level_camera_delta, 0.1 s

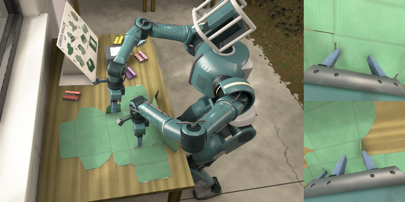R -148 1024 931, -12 99 -9, -22 6 97, 48. L -29 1096 818, -1 100 0, -16 0 99, 83. Base. Camera 1111, 2 73 69, 100 -3 0

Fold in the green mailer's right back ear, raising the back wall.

R501519483496500500496 L502517498500501498501
